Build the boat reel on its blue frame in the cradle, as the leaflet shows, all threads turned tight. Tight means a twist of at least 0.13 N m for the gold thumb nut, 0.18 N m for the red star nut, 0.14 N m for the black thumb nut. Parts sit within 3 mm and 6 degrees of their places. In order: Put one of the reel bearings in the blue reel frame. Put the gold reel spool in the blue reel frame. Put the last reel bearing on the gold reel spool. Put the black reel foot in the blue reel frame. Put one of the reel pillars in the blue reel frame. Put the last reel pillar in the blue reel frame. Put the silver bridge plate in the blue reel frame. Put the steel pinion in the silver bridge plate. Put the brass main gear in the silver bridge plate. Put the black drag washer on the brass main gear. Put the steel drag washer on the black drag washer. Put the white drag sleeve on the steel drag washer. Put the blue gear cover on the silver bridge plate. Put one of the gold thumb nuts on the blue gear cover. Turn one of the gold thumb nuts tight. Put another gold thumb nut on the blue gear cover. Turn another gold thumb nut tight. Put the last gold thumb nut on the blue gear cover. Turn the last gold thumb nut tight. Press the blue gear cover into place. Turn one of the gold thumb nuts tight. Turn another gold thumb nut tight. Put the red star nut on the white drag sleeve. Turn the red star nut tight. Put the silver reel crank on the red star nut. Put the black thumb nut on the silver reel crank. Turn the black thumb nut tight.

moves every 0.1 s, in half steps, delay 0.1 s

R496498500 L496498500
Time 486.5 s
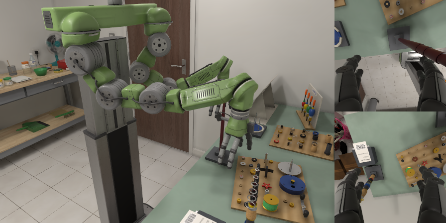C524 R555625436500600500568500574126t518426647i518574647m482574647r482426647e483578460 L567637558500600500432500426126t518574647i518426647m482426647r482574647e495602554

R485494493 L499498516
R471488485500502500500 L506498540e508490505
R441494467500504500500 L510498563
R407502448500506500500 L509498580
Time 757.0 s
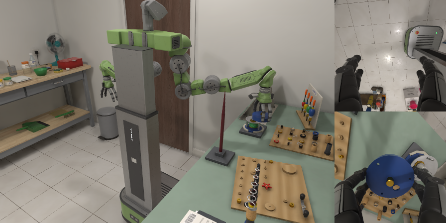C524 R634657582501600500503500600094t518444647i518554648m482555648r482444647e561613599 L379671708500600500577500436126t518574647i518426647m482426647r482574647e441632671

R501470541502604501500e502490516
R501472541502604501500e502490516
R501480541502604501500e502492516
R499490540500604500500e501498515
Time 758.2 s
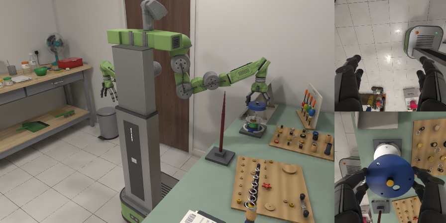C524 R636651608501600500578500437094t518444647i518554648m482555648r482444647e561610609 L379671708500600500577500436126t518574647i518426647m482426647r482574647e441632671

R499508525500568500500i501477500m501476500r501526500
R498518516500542500500i501477500m501476500r501526500
R497536507501520498500i501477500m501476500r501527500
R497548503i501477500m501476500r501527500
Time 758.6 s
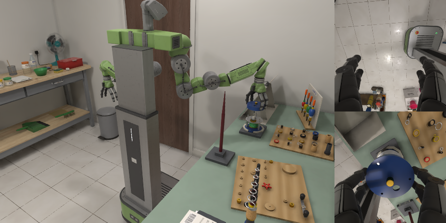C524 R636655613501600500544500410094t518444647i518554648m482555648r482444647e561612611 L379671708500600500577500436126t518574647i518426647m482426647r482574647e441632671

R496548500i501477500m501476500r501526500
R498534499i501477500m501476500r501526500
R498518499500500500500i501477500m501476500r501526500
Ri501477500m501476500r501527500
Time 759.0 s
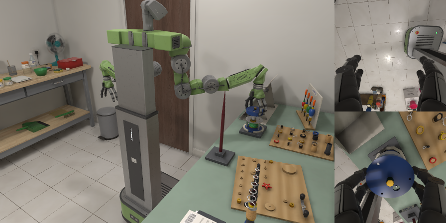C524 R636664613501600500544500410094t518444647i518554648m482555648r482444647e560617611 L379671708500600500577500436126t518574647i518426647m482426647r482574647e441632671

Ri501477500m501476500r501527500
Ri501477500m501476500r501527500
Ri501477500m501476500r501526500
Ri501477500m501476500r501526500
Ri501477500m501476500r501527500
R497496497i501477500m501476500r501527500
Ri501477500m501476500r501527500
Ri501477500m501476500r501526500
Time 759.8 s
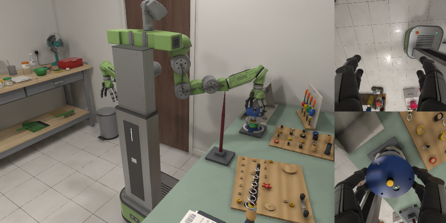C524 R636664613501600500544500410094t518444647i518554648m482555648r482444647e560617611 L379671708500600500577500436126t518574647i518426647m482426647r482574647e441632671

Ri501477500m501476500r501526500
Ri501477500m501476500r501527500
R499502502i501477500m501476500r501527500
R503508503500498500500i501477500m501476500r501527500
R503514503500496500500i501477500m501476500r501527500
R500520500i501477500m501476500r501527500
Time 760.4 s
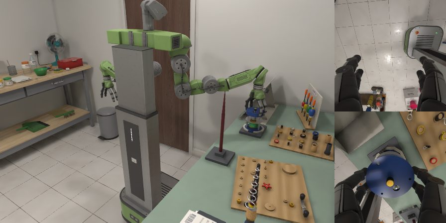C524 R637665613500600500544500410094t518444647i518554648m482555648r482444647e561618611 L379671708500600500577500436126t518574647i518426647m482426647r482574647e441632671

R498524499i501477500m501476500r501527500
R498524499i501477500m501476500r501527500
R498522499i501477500m501476500r501527500
R496516500i501477500m501476500r501527500
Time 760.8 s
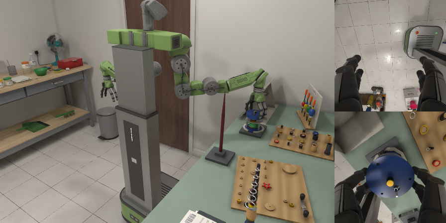C524 R637670613500600500545500411094t518444647i518554648m482555648r482444647e561620611 L379671708500600500577500436126t518574647i518426647m482426647r482574647e441632671

R496508500i501477500m501476500r501527500
Ri501477500m501476500r501527500
Ri501477500m501476500r501527500
Ri501477500m501476500r501527500
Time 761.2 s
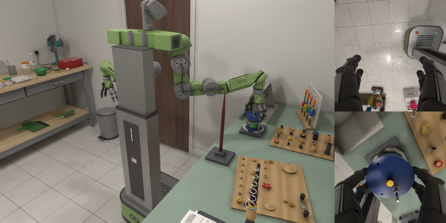C524 R637672613501600500545500411094t518444647i518554648m482555648r482444647e560621611 L379671708500600500577500436126t518574647i518426647m482426647r482574647e441632671

Ri501477500m501476500r501527500
R496500499i501477500m501476500r501527500
R496490499i501477500m501476500r501527500
R496476499i501477500m501476500r501527500
R498460499i501477500m501476500r501527500
R498460499i501477500m501476500r501527500
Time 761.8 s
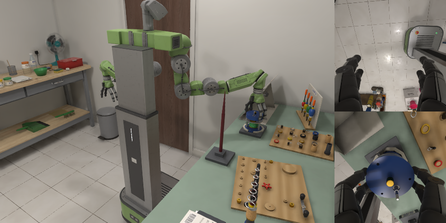C524 R637670613500600500545500411094t518444647i518554648m482555648r482444647e560620611 L379671708500600500577500436126t518574647i518426647m482426647r482574647e441632671

R498472499i501477500m501476500r501527500
R497486501i501477500m501476500r501527500
R497492501i501477500m501476500r501527500
Ri501477500m501476500r501527500
